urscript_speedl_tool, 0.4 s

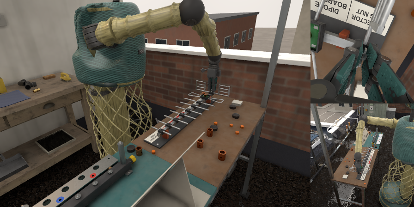R 374 508 1250, 0 100 0, 60 0 80, 11. Base. Camera 616, -2 44 90, 100 5 0

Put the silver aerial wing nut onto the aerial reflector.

speedl(in_tool([-0.001, 0.000, 0.017, 0.00, 0.00, 0.00]), a=5)
rq_move(254)
set_base([0.000, 0.000, 0.000])
